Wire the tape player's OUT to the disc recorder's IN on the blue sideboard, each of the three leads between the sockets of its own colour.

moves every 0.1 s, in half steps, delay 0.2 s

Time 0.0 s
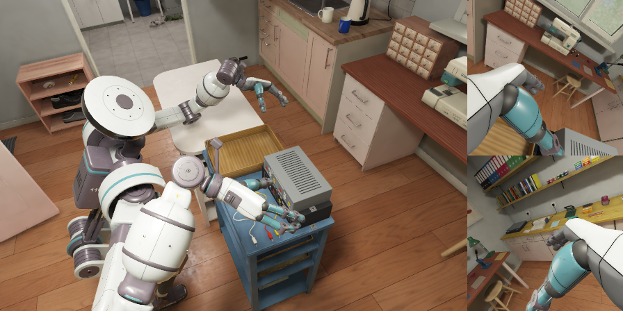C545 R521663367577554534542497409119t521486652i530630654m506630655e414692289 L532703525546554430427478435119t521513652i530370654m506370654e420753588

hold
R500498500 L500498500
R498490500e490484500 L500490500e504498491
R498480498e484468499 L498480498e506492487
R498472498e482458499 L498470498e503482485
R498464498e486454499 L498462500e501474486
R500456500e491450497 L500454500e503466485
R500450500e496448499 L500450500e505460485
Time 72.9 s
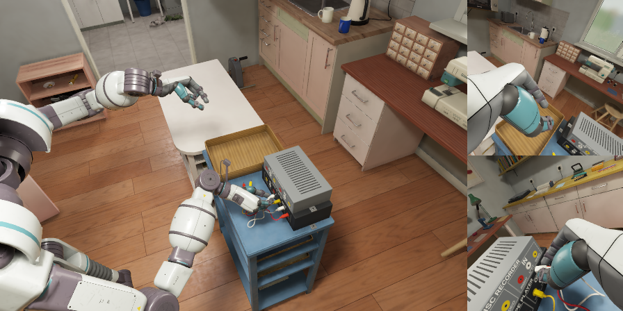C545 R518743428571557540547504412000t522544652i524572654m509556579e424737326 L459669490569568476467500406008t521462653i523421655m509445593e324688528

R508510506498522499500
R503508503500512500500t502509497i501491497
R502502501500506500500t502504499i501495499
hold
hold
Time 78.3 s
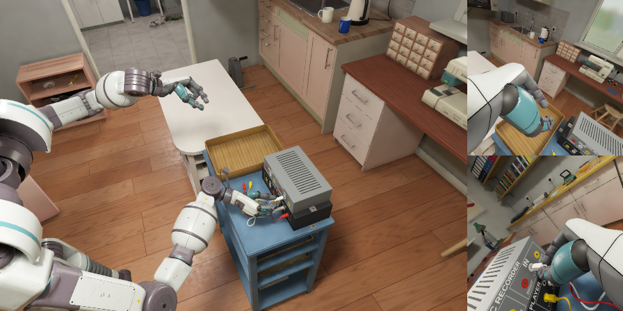C545 R522749430586535538539503408000t522549653i524578655m509554593e421738332 L458670490569568476467500406008t521462653i523421655m509445593e324688528

R506500501t501504498i501494499m500500497
R505500502m500499496
Rm500500496
Rm500500497
Ri500496499m500501497
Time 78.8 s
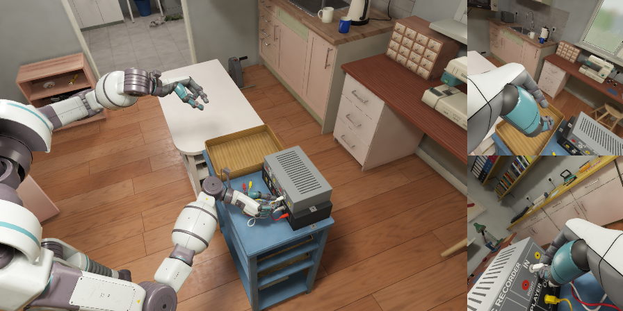C545 R523748430586535538539503408000t521550653i524577654m509554590e422738332 L458669490569568476467500406008t521462653i523421655m509445593e324688528

R505498504498504504500
R504494506497508507500
R506494507497506507500
R508498506498504505500
R511500505
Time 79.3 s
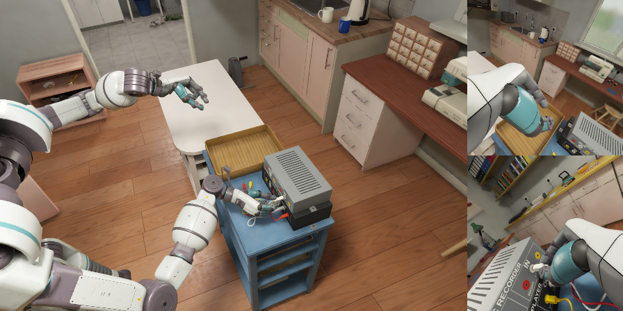C545 R523747430586538535536503407000t520550652i524576654m509555586e422737335 L458669490569568476467500406008t521462653i523421655m509445593e324688528

R514498504
R515500505501500503500
R515500505500500504500
R517498506
R519498506499502502500t503506499i501494499m500500499
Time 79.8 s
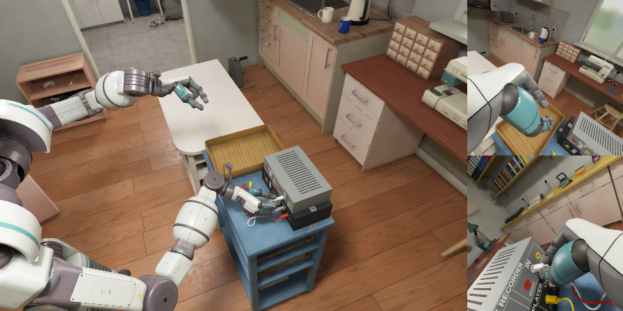C545 R523747430585540533535504406000t519550652i524577654m509555586e422737336 L458669490569568476467500406008t521462653i523421655m509445593e324688528

R519500506499502502500t504507498i501493498m500500498e516488509
R522502505e515488507
Rt505508498i501491498m500500497
Rt506509498i502490498
Rt506510497i502489497m500501497
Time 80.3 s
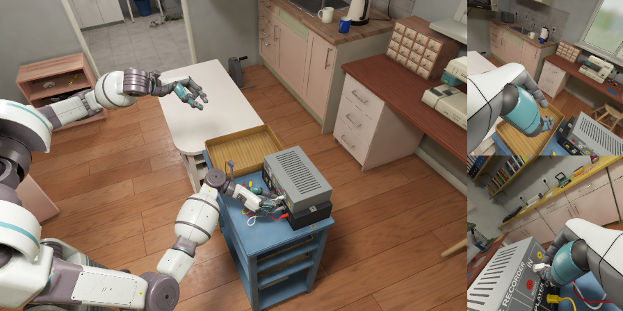C545 R524747431585542532534504406000t517550652i524577654m509555585e424736338 L458669490569568476467500406008t521462653i523421655m509445593e324688528

hold
R512500503t504509498i501491498
R506500501t501503499i500497499m500499501
R501500498t500499500i500501500
R501502498
Rt501499500i500501500
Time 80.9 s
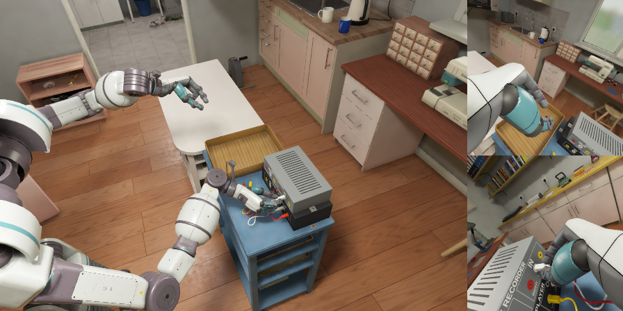C545 R525747431585542532534504406000t516550652i524577655m509555581e424736338 L458669490569568476467500406008t521462653i523421655m509445593e324688528

R500498500t501499500i500501500
R500494500t501497500i500503500
R496484498t501496500i500503500
R491478496499498502500
R481482498497490501500t501496500i499500500m500500503
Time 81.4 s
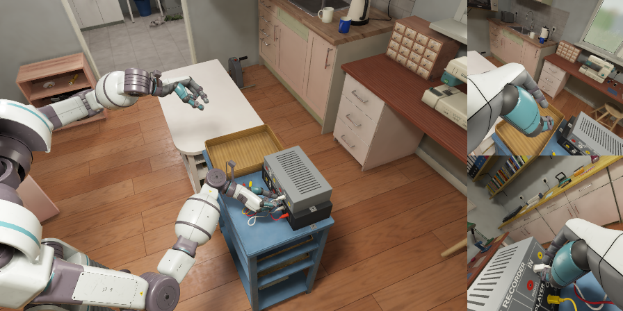C545 R525746431585542532534504406000t516547652i524579655m509555582e424736338 L458670490569568476467500406008t521462653i523421655m509445593e324688528

R473494501497482501500t503494501m500500507
R466504511497472503500t503494501i500498500m499500507e498508446
R462508520497466503500t503496501m499500506e502506442
R460512530497462503500e500504445
R454520539495460502500t501499500m500500503e500504452
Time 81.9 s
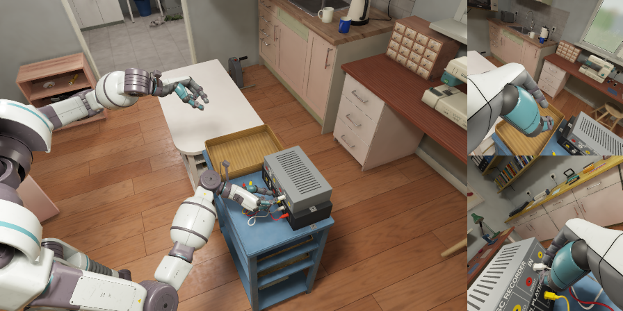C545 R519744432580544542545503411007t519540653i523580655m509554588e423737330 L458670490569568476467500406008t521462653i523421655m509445593e323688528

R456520544495460502500e504498458
R458524545497460503500e506496463
R463524545497460503500e508494467
R462528546496460505500e511492470
R464530547496460505500e516488474
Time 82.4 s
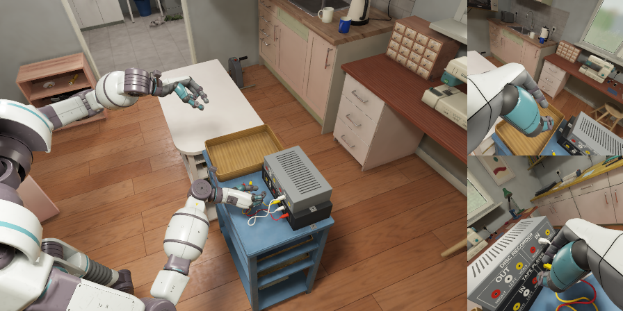C545 R507749443560548564572501431009t521538653i524579655m508554593e423738319 L458669490569568476467500406008t521462653i523421655m509445593e324688528

R465530548497460503500e521484479
R468534547497460503500e523482482
R471540546496460505500e525482487
R475542546496460505500e530478492
R481546542496460505500e534474493
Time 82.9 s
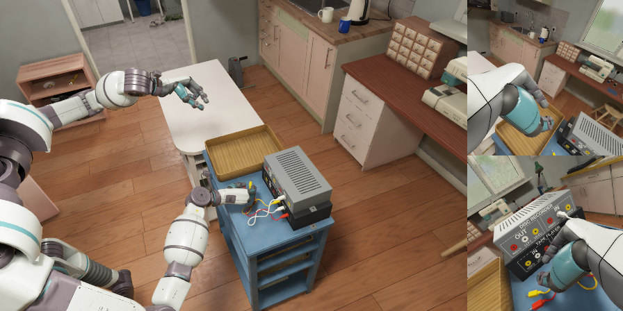C545 R496757456534552578592501460009t521538653i524579655m508554593e427735313 L458670490569568476467500406008t521462653i523421655m509445593e324688528

R490542533497460503500e541466492
R498536523497462503500e547458488
R506524511497468503500
R507516503497474503500
R504508500
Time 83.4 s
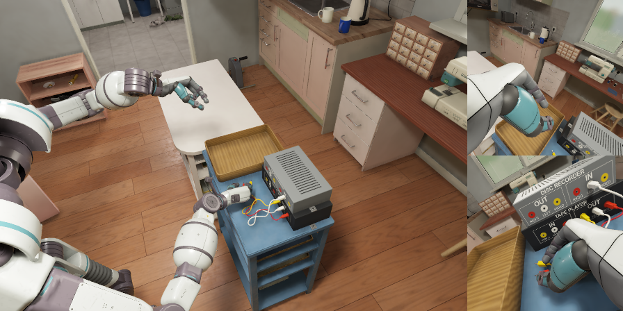C545 R490768466504556583600502493009t521538653i524579655m508554593e436728311 L458669490569568476467500406008t521462653i523421655m509445593e324688528

R504502500499494502500
hold
hold
R504512502t500497500i499502500
R507520503
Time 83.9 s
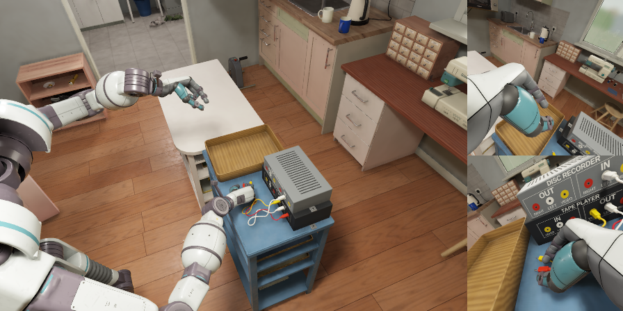C545 R491770466494557582600504505009t521538653i524579655m508554593e441723310 L458670490569568476467500406008t521462653i523421655m509445593e324688528

R505522504500502500500
R503514503
hold
hold
R504500500
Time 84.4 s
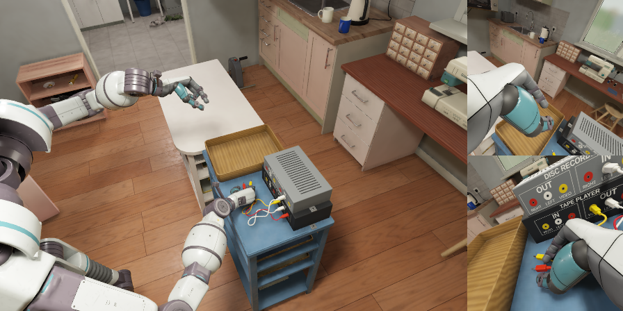C545 R492775467494557582600504505012t521535653i523581655m508554593e440724312 L459670490569568476467500406008t521462653i523421655m509445593e324688528

R511500500
R514500502
R513500501
hold
hold
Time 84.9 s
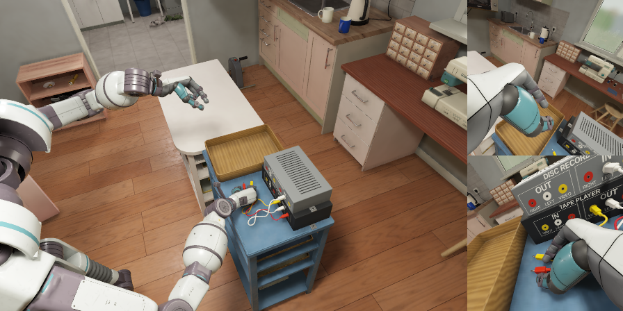C545 R493775467494557582600504504012t521535653i523581655m508554593e440724312 L458669490569568476467500406008t521462653i523421655m509445593e324688528

R495500502
R487500505
R487504505
R494508504e500502504
hold
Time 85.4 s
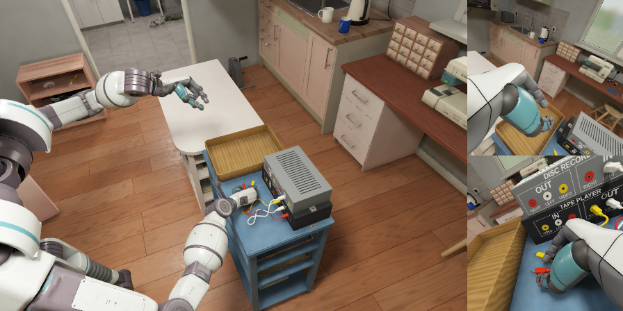C545 R493775468494557582600504505012t521535653i523581655m508554593e440724313 L459670490569568476467500406008t521462653i523421655m509445593e324688528

hold
hold
hold
R502506501t500503500i500497500
Rt500505500i500496500
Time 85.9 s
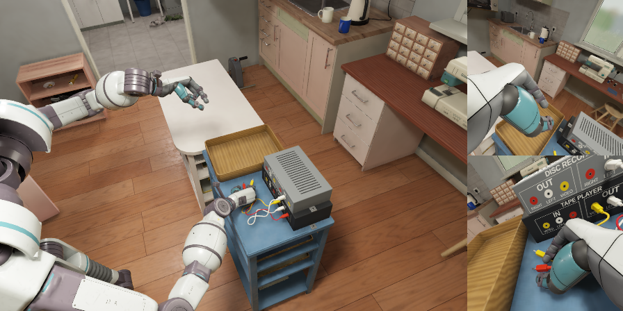C545 R492775468494557582600504504012t521535653i523581655m508554593e440725313 L458670490569568476467500406008t521462653i523421655m509445593e324688528

R500506500i500496500
Rt499504500i500495500
Rt499504500i501495500
Ri501494500
R499506502t499504500i501494500
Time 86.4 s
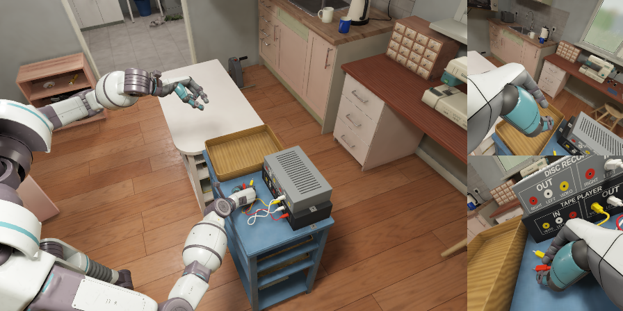C545 R492776468494557582600503504005t523540653i524576655m508554593e440725313 L458670490569568476467500406008t521462653i523421655m509445593e324688528

Rt498504500i500494500
Rt498501499i500497499
R500504500t499509498i501490497m500500498
R500498500t500516495i503484494m500499496
R498488499498502499500t500520494i503480493
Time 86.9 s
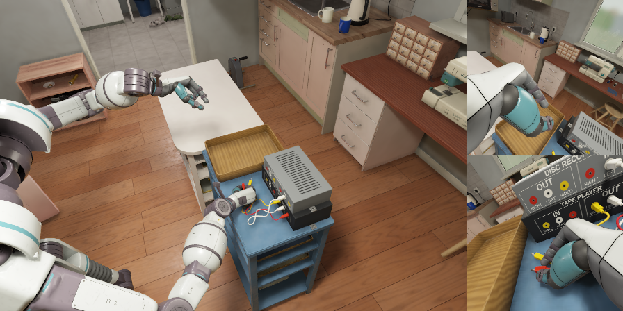C545 R492776468494557582600504505001t523541653i524571655m508554592e440725313 L458670490569568476467500406008t521462653i523421655m509445593e324688528

R497472497498512499500m500500496
R496458494500522500500t500514496i502486495m500500496
R495446487500530500500t501512497i502488496m500500496e476520505
R499440482500536500500t501514496i502486495m500500496e476520509
R504438476500538500500t502516495i503484494m500500496e476520514
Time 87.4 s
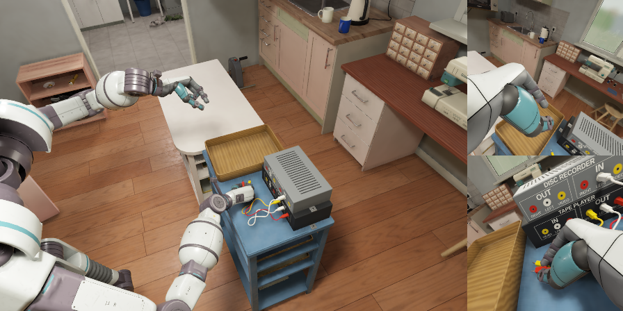C545 R492769467503558582600504494000t521543653i524570655m508554586e438726313 L459669490569568476467500406008t521462653i523421655m509445593e324688528

R509444471500540500500t502518495i503483494m500500496e477522518
R515446467501540498500t502519494i503481493m500500497e479518521
R516450465501540498500m500501497e482514525
R521454463500538500500
R524460460500538500500m500502498
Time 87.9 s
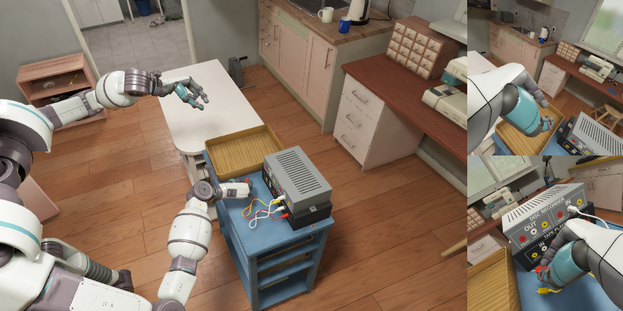C545 R496753458533557575591504458000t521543653i524570655m509554580e432732317 L459669490569568476467500406008t521462653i523421655m509445593e324688528

R528464458500540500500
R530468458500540500500e493506536
R534474458498540499500e499500537
R538480458498540499500e500498539
R542488460498540499500e498498543
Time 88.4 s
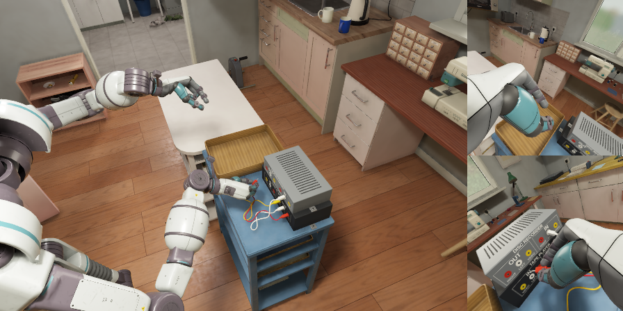C545 R504744448554557562574504432000t521543653i524570655m509556578e429734323 L458670490569568476467500406008t521462653i523421655m509445593e324688528

R545496463500540500500e498496548
R540508474500540500500e498494558
R532514488500540500500e496492568
R522516499498536499500
R513512506498530499500
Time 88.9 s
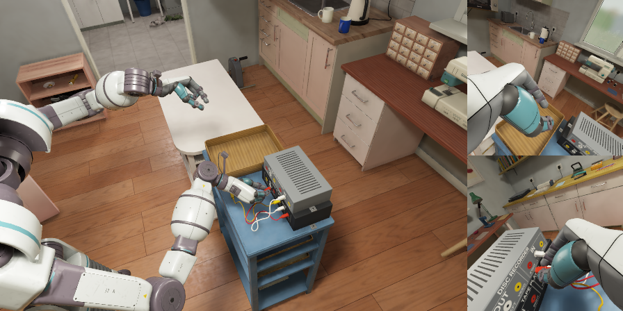C545 R516744437573557537543504410000t521543653i524570655m509556578e428733337 L459670490569568476467500406008t521462653i523421655m509445593e324688528

R506510505500520500500
R503506503500512500500t503517495i503483494
Rt502512497i502488496
Rt502509497i502490497
hold
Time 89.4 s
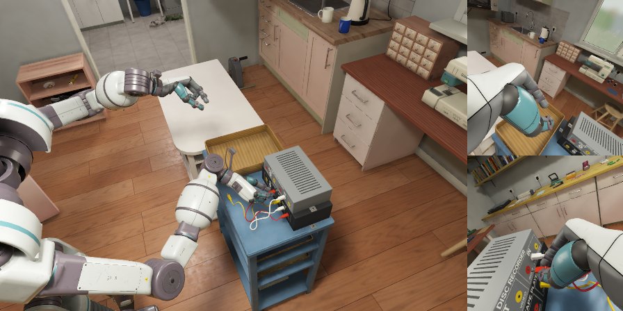C545 R518746438578557525528504404000t521543653i524570655m509556578e427731347 L458670490569568476467500406008t521462653i523421655m509445593e324688528

hold
R504500500500502500500t501510497
R509498500500506500500t501511497i501489496
R510498502
R507500503
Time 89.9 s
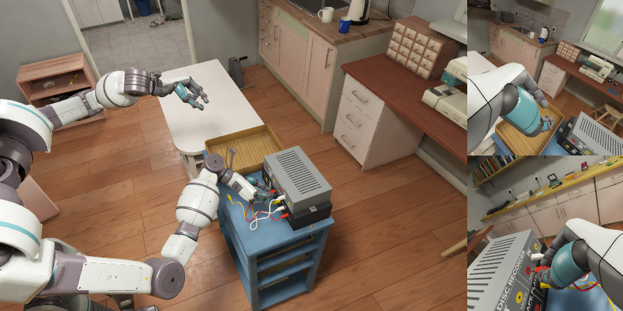C545 R519746438578557524527504404001t521542653i525570655m509556578e427731348 L458670490569568476467500406008t521462653i523421655m509445593e324688528

R507502503
R508500501
R505500502
hold
hold
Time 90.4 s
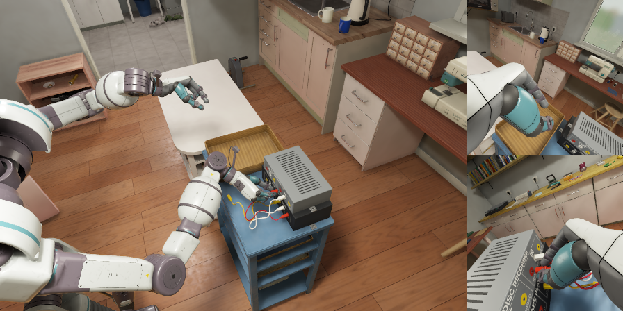C545 R521746438579557523525504403001t521542653i524570655m509556578e428730350 L458669490569568476467500406008t521462653i523421655m509445593e324688528

hold
R505500502502502496500
R509502504502504495500
R509502504502504496500
R511504505499504497500t502513497i502487496
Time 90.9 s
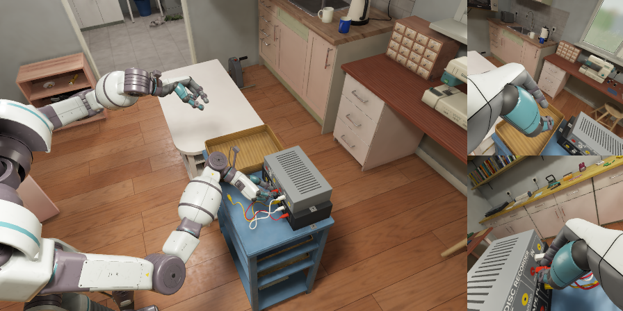C545 R521746439580556522524504403000t521542653i524570655m509556578e428730351 L458669490569568476467500406008t521462653i523421655m509445593e324688528

Rt502514496i502485495
Rt503516495i503483494
Rt503517495i503482494
Rt503519494i503480492
Rt503517495i503481493
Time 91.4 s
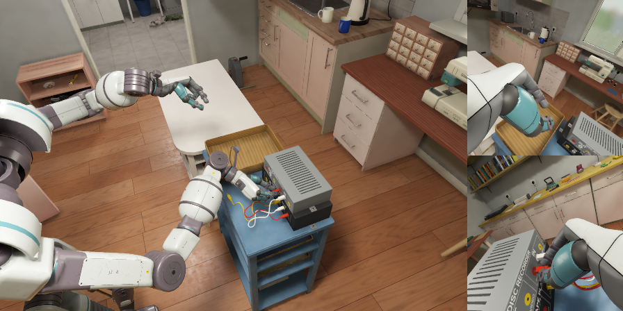C545 R522746439581555520522503403000t520543653i524571655m509556578e428729353 L458669490569568476467500406008t521462653i523421655m509445593e324688528

R504502502t501508498i501491497
R500502500t500501500i500501500
Rt500499500
Ri500501500
R500500500t500499500
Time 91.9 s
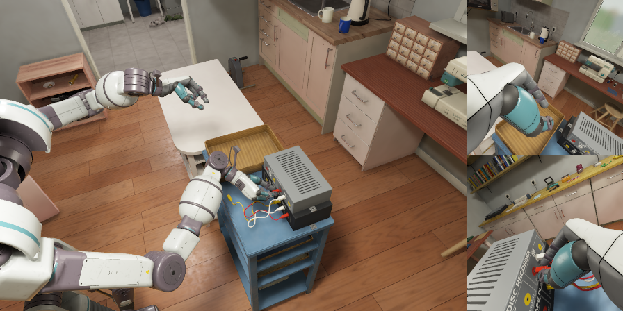C545 R522746439581555521522503403002t520542654i524572656m509556578e428729353 L458669490569568476467500406008t521462653i523421655m509445593e324688528

Ri500501500
R498502499502496495500t500496499i499505499m500500502
R497504497506490487500t501495499i499506499m500499506
R493510492506486483500t501497500i499504500m500498508e498516451
R488512492505484478500t501500500i500501500m500499504e499518445
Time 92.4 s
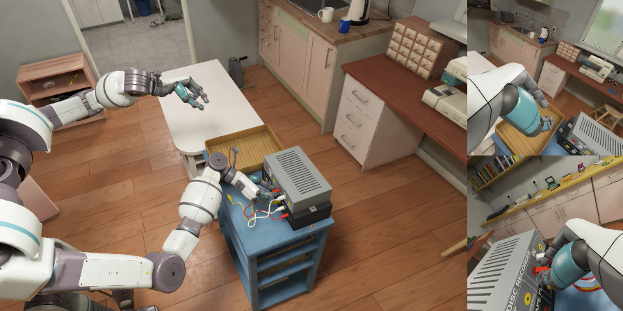C545 R522746439583551524525504403008t520538653i524576655m509556581e427730350 L459670490569568476467500406008t521462653i523421655m509445593e324688528

R487512494507484479500t501502500m500498505e495516447
R491514496506484481500m500498505
R496504498505488485500
Rm500500503
R500502500501498498500m500501502
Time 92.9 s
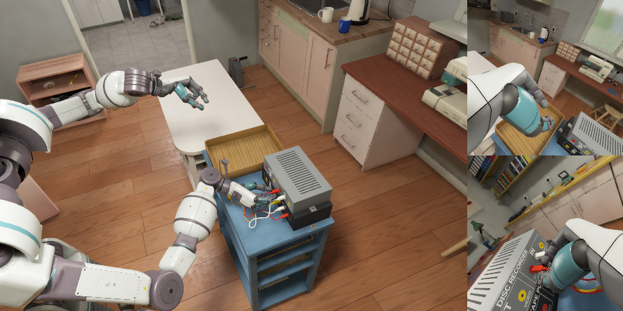C545 R520748438586536537538503408006t521539653i524577655m509553589e426734339 L458669490569568476467500406008t521462653i523421655m509445593e324688528

Rm500501502
Ri499499500m500501502
R500500500
Rm500501501
hold
hold
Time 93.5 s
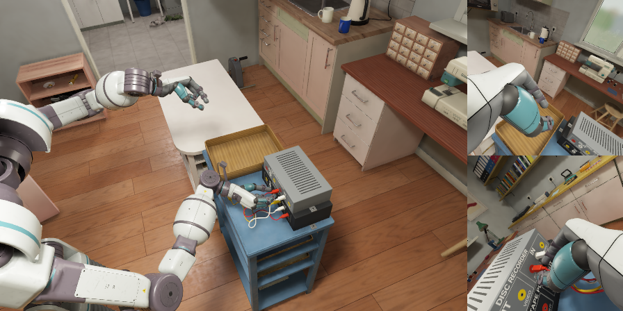C545 R520748438586534538539503408006t521539653i523577655m509554593e426734337 L458670490569568476467500406008t521462653i523421655m509445593e324688528

R499500502t500502500i500497500
R497500503t500504500i501495500
Ri501495500
Rt500503500i501495500
Rt500503501i500499500
Rt500503501i500501500
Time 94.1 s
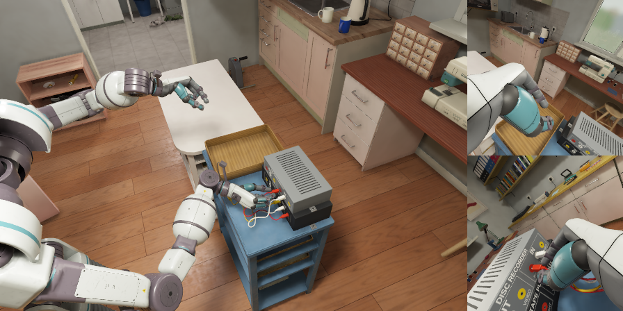C545 R519748438586534538539503408001t521542653i524573655m509554593e426734337 L459670490569568476467500406008t521462653i523421655m509445593e324688528

Rt500505500
Rt500507499
R503500499t500502499i500497499
R505498498t501506498i501491498m500500498
R507498499t501511496i502486496m500499496
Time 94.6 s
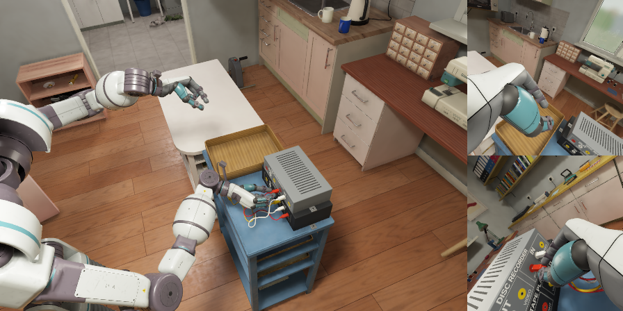C545 R519748439586534538539503408000t521546654i524575656m509554593e426734338 L458669490569568476467500406008t521462653i523421655m509445593e324688528

R506500501t502515495i503484495
Rm500500496
R505500502m500500496
Rm500500496
Rm500500496
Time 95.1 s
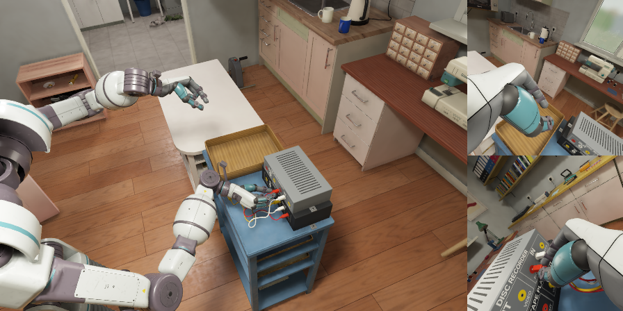C545 R519748438586534538539503408000t521547653i525572655m509554589e426734337 L458669490569568476467500406008t521462653i523421655m509445593e324688528

hold
Rm500500496
R506500505500502500500
R508500506499502502500m500500497
R511500505m500501498
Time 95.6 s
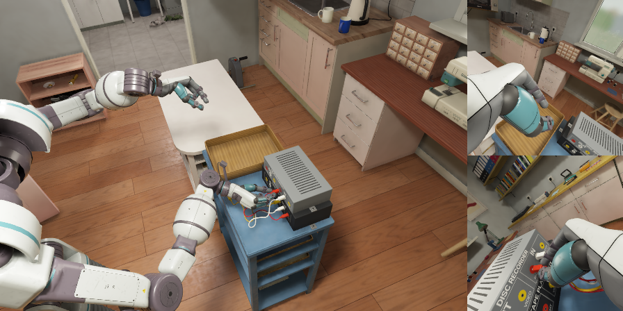C545 R520748438586534538539503408000t520547653i525572655m509554583e426734337 L458669490569568476467500406008t521462653i523421655m509445593e324688528

R514500504499500502500
R515500505499500502500m500502498
R515498505499500502500
R517500506499500502500
R519500506499500502500
